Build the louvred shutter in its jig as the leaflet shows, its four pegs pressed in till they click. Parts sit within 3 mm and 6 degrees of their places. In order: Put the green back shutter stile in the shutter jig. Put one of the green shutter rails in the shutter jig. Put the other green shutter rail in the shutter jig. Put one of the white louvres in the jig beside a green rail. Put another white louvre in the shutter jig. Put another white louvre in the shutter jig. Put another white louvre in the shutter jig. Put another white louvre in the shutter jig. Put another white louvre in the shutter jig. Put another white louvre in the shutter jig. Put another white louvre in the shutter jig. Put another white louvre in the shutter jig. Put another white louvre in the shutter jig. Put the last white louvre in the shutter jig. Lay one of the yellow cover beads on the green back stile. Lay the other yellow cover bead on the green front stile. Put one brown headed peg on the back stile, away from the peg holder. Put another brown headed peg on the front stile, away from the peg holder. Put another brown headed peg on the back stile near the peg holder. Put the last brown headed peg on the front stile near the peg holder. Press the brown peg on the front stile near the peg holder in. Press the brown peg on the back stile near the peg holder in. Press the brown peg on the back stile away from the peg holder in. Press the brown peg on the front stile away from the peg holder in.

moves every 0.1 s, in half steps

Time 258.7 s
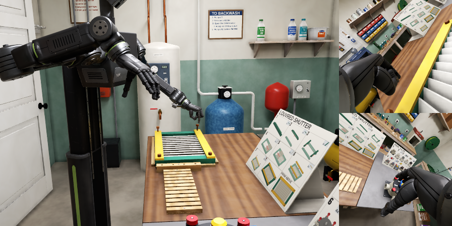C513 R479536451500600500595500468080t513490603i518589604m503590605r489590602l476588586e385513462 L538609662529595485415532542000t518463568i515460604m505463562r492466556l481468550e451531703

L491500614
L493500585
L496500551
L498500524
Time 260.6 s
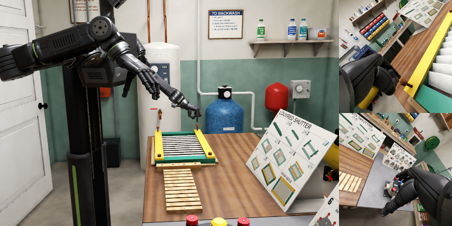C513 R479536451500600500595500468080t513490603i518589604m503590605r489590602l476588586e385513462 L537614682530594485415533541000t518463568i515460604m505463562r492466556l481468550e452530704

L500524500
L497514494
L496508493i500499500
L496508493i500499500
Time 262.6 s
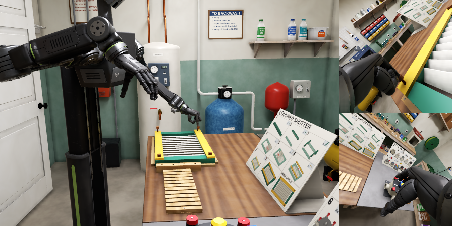C513 R478536450500600500595500468080t513490603i518589604m503590605r489590602l476588586e385513462 L537619680532593484416536541000t518463568i514455606m505463562r492466556l481468550e453537701

L500502503i502512495
L500488503i502513495
L499474504i502512496
L497464503i502510496
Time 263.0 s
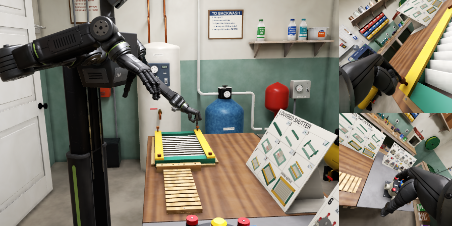C513 R479536451500600500595500468080t513490603i518589604m503590605r489590602l476588586e385513462 L537617681530594485415533541000t518463568i515465602m505463562r492466556l481468550e452534702

L497462500i500502499
Li499497501
Li499494503
Li499494503
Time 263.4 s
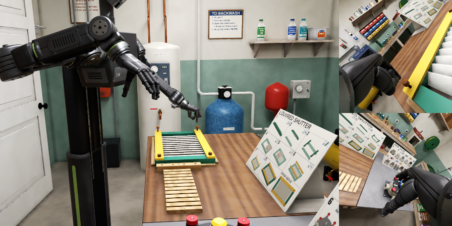C513 R479536451500600500595500468080t513490603i518589604m503590605r489590602l476588586e385513462 L537613681529594485415533541000t518463568i515462604m505463562r492466556l481468550e452530704

hold
hold
L500516500
L500530500
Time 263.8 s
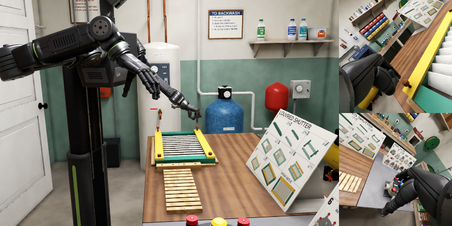C513 R479536451500600500595500468080t513490603i518589604m503590605r489590602l476588586e385513462 L537614681529594485415533541000t518463568i515461604m505463562r492466556l481468550e452530703

L500534500
L499528501
L497520503
L497514503
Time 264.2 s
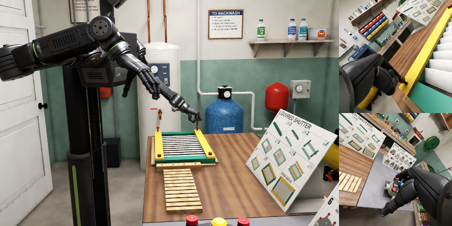C513 R479536451500600500595500468080t513490603i518589604m503590605r489590602l476588586e385513462 L537619681530594485415533541000t518463568i515460604m505463562r492466556l481468550e453534702

L497514503
L497520503i500499500
L499524504
L497528506i499500500
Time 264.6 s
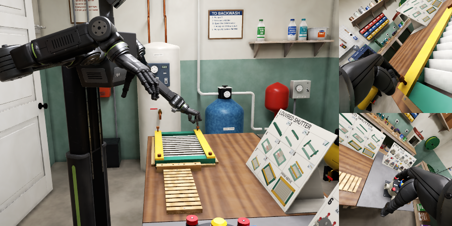C513 R478536450500600500595500468080t513490603i518589604m503590605r489590602l476588586e385513462 L538619681530594485416534541000t518463568i514458605m505463562r492466556l481468550e453535701

L497534506
L496538504i500501500
L497538506i500504499
hold
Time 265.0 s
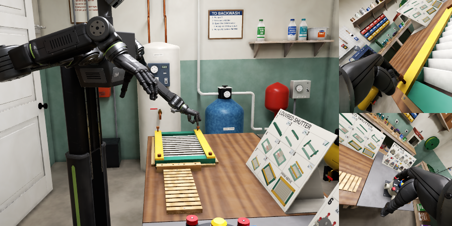C513 R477536450500600500595500468080t513490603i518589604m503590605r489590602l476588586e385513462 L537620681532594484416535541000t518463568i513454606m505463562r492466556l481468550e453536701

Li501506499
hold
Li501507498
Li501508498
L500530506i501509497
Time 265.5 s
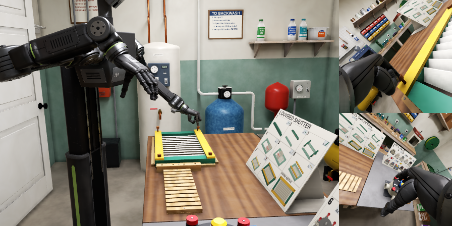C513 R478536450500600500595500468080t513490603i518589604m503590605r489590602l476588586e385513462 L537620681532593484416536541000t518463568i514455606m505463562r492466556l481468550e453537701

L499516504
L501502504i502510496
L501488504i502513495
L500476503i502513495
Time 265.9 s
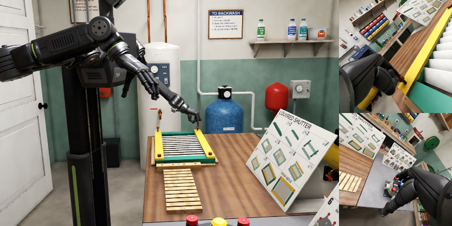C513 R479536451500600500595500468080t513490603i518589604m503590605r489590602l476588586e385513462 L537619681530594485416534541000t518463568i514458605m505463562r492466556l481468550e453535702

L497466503i502510496
L497464500i500501500
Li499494503
L499488499
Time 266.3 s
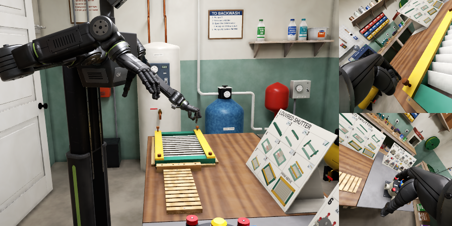C513 R479536451500600500595500468080t513490603i518589604m503590605r489590602l476588586e385513462 L537614681529594485415533541000t518463568i515464603m505463562r492466556l481468550e452530704

Li499496502
hold
hold
L500516500
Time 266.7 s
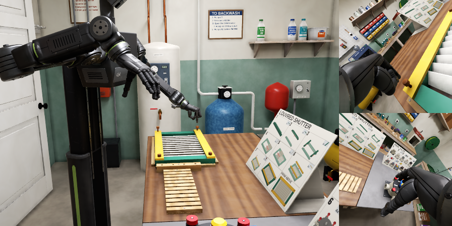C513 R479536451500600500595500468080t513490603i518589604m503590605r489590602l476588586e385513462 L537614681529594485415533541000t518463568i515461604m505463562r492466556l481468550e452530704

L500528497
L500534497
L501528499
L499520501
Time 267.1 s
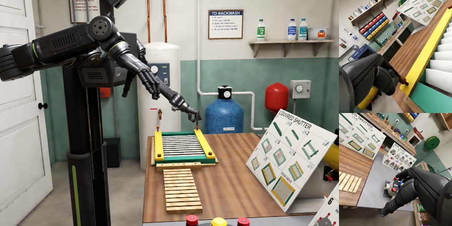C513 R479536451500600500595500468080t513490603i518589604m503590605r489590602l476588586e385513462 L537618681529594485415533541000t518463568i515461604m505463562r492466556l481468550e453533702

L497514503
L494514503
L494518503i500498501
L496524504
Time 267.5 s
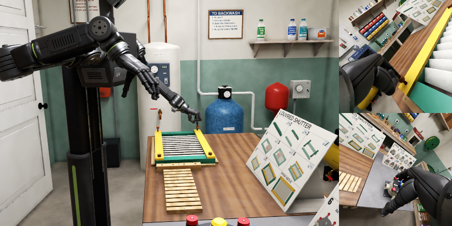C513 R478536450500600500595500468080t513490603i518589604m503590605r489590602l476588586e385513462 L537619681530594485415534541000t518463568i514458605m505463562r492466556l481468550e453535702

L497528503
L499534504i500504499
L499538504
L499538504
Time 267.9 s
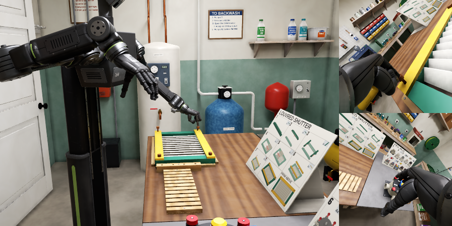C513 R478536450500600500595500468080t513490603i518589604m503590605r489590602l476588586e385513462 L537620681531594484416535541000t518463568i514455606m505463562r492466556l481468550e453536701

hold
Li501507498
Li501508498
Li501509497
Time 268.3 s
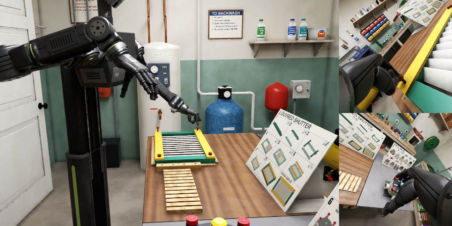C513 R477536450500600500595500468080t513490603i518589604m503590605r489590602l476588586e385513462 L537620681532593484416536541000t518463568i513454606m505463562r492466556l481468550e453537701

hold
L500528506i502511496
L499516504i502511496
L497502506i502511496
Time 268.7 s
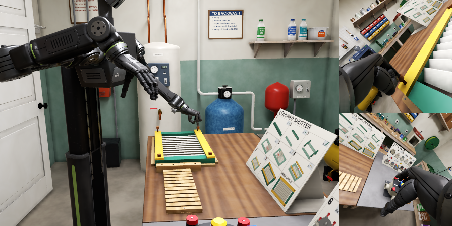C513 R478536450500600500595500468080t513490603i518589604m503590605r489590602l476588586e385513462 L537620681531594484416535541000t518463568i514457605m505463562r492466556l481468550e453536701

L497488506
L500468503
L499458499i500501499
L497462497i499496502
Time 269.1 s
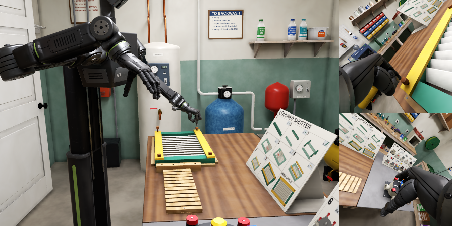C513 R479536451500600500595500468080t513490603i518589604m503590605r489590602l476588586e385513462 L537617682529594485415533541000t518464568i515464603m505463562r492466556l481468550e452532703

L497476497i499495502
hold
Li500499500
Li500499500
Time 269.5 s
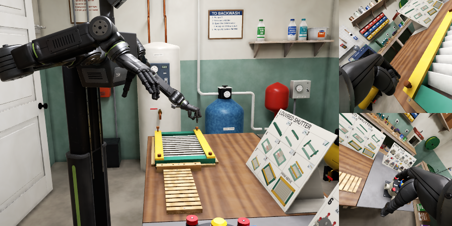C513 R479536451500600500595500468080t513490603i518589604m503590605r489590602l476588586e385513462 L537614681529594485415533541000t518463568i515460604m505463562r492466556l481468550e452530704

hold
L497502500i500500501
L494516500i500502500
L493530498i500501500
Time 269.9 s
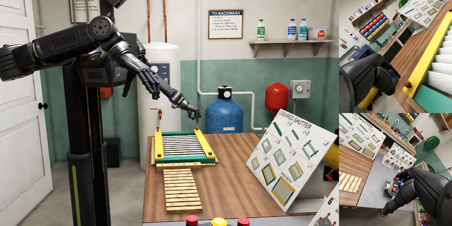C513 R479536451500600500595500468080t513490603i518589604m503590605r489590602l476588586e385513462 L537614681529594485415533541000t518463568i515460605m505463562r492466556l481468550e452530703

L492536500
L496530499i500499500
L499522501
L501514501
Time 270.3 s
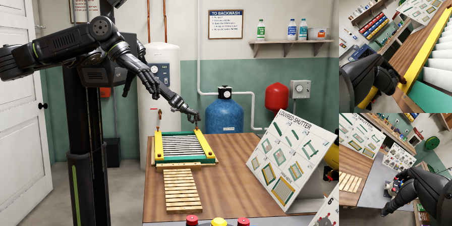C513 R479536451500600500595500468080t513490603i518589604m503590605r489590602l476588586e385513462 L536619681530594485415533541000t518463568i515461604m505463562r492466556l481468550e452534702

L503512503
L504510501
L501516501
L501520501
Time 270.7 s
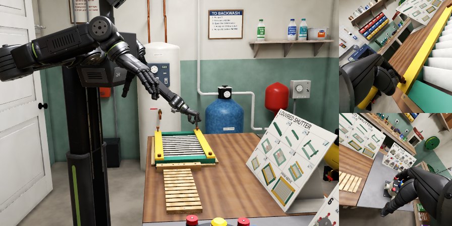C513 R478536451500600500595500468080t513490603i518589604m503590605r489590602l476588586e385513462 L537620681530594485415533541000t518463568i515462604m505463562r492466556l481468550e453535701

L500526503
L500526503
L500522503
Li499498501
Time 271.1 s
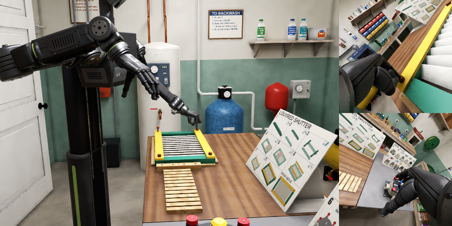C513 R478536451500600500595500468080t513490603i518589604m503590605r489590602l476588586e385513462 L537623681530594485415534541000t518463568i515462604m505463562r492466556l481468550e454537700

hold
Li499497501
hold
Li499497501
L503502503
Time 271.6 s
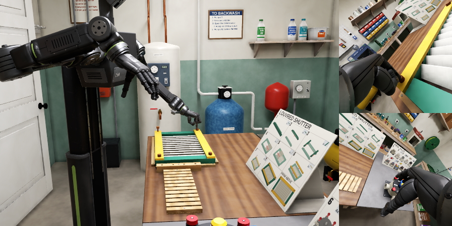C513 R478536450500600500595500468080t513490603i518589604m503590605r489590602l476588586e385513462 L537623681530594485415534541000t518463568i515461604m505463562r492466556l481468550e454537700

L501482504
L497452503
L489420500
L462416495i500501500
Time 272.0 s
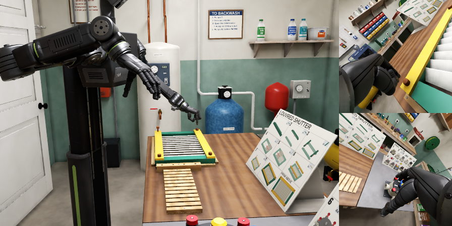C513 R479536451500600500595500468080t513490603i518589604m503590605r489590602l476588586e385513462 L536615682529594485415533541000t518463568i514458605m505463562r492466556l481468550e452532703

L431440492e423454510
L404468490e388494488
L386488491i500501500e355528462
L377498494e338544439
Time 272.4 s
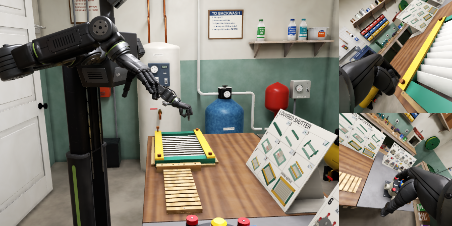C513 R479536451500600500595500468080t513490603i518589604m503590605r489590602l476588586e385513462 L524609680530594485415533541000t518463568i514459605m505463562r492466556l481468550e437528703

L370502495e336550416
L366504493501500501500e343548398
L364504492e355542384
L366504491e372536376
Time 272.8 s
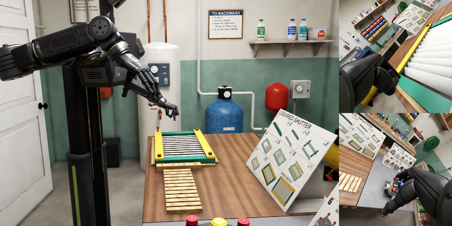C513 R479536451500600500595500468080t513490603i518589604m503590605r489590602l476588586e385513462 L500609679530594486415533541000t518463568i515460604m505463562r492466556l481468550e410535688

L370504489e391526375
L377504491e410518381
L398504493e435512401
L422502494e456506426
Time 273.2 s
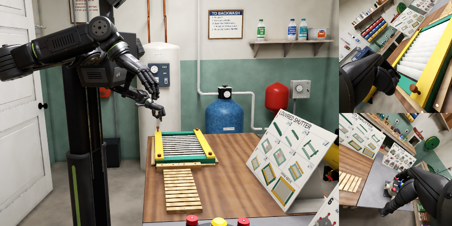C513 R478536451500600500595500468080t513490603i518589604m503590605r489590602l476588586e385513462 L481610677529595486415533541000t518463568i515460604m505463562r492466556l481468550e394539668

L455502496e475502457
Le489500480
hold
hold
hold
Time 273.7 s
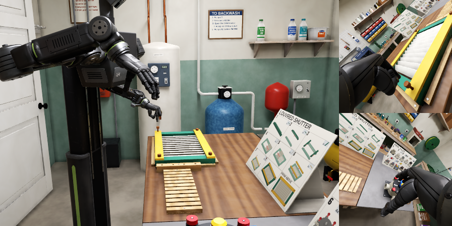C513 R479536451500600500595500468080t513490603i518589604m503590605r489590602l476588586e385513462 L476610677529595486415533541000t518463568i515460604m505463562r492466556l481468550e391539663

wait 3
L503500503
hold
hold
L503502503
hold
hold
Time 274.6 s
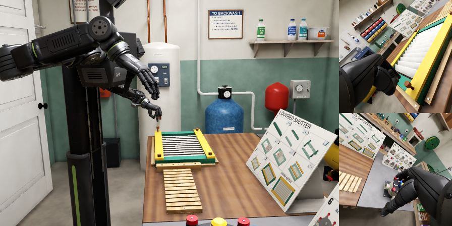C513 R478536451500600500595500468080t513490603i518589604m503590605r489590602l476588586e385513462 L477610677529595486415533541000t518463568i515460604m505463562r492466556l481468550e391540663

hold
L501518501
L501536501
L501546501
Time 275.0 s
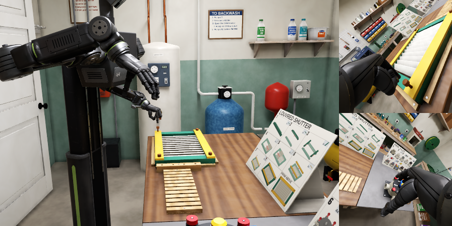C513 R478536451500600500595500468080t513490603i518589604m503590605r489590602l476588586e385513462 L477613677529594485415533541000t518463568i515460604m505463562r492466556l481468550e392541663

L501542501
L499534501
L499528501
L499524501
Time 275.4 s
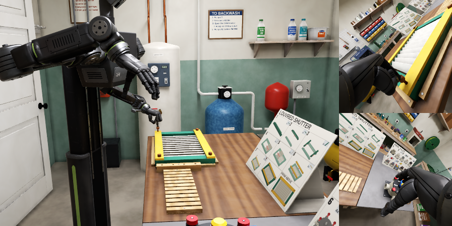C513 R478536451500600500595500468080t513490603i518589604m503590605r489590602l476588586e385513462 L477619677530594485415533541000t518463568i514459605m505463562r492466556l481468550e394545662

L500524500
L501526501
L501528501
L503528503
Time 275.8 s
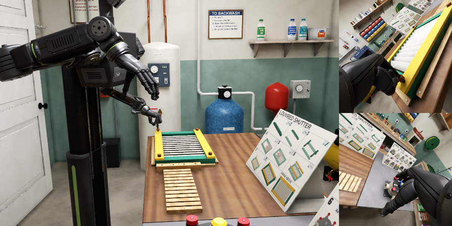C513 R478536450500600500595500468080t513490603i518589604m503590605r489590602l476588586e385513462 L477621677530594485415533541000t518463568i514459605m505463562r492466556l481468550e395546662

L501528501501500501500
hold
hold
hold
hold
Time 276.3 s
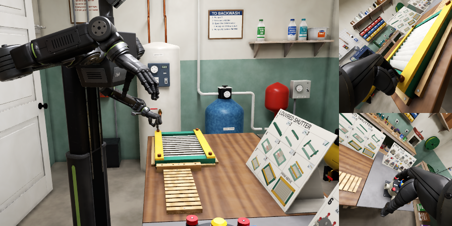C513 R478536450500600500595500468080t513490603i518589604m503590605r489590602l476588586e385513462 L477623677530594486415533542000t518463568i514459605m505463562r492466556l481468550e396547662

L501496501
L501474501
L503442503i500502499
L501412501e469450505
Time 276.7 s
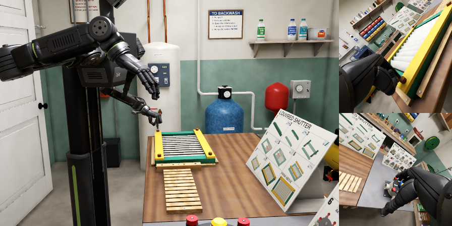C513 R479536451500600500595500468080t513490603i518589604m503590605r489590602l476588586e385513462 L477620677529595486415532542000t518463568i515461604m505463562r492466556l481468550e395545663

L500394500i500499500e466456488
L500386500i500499501e467472468
L500386500i500499500e474486459
L500394500i500499500e480494459
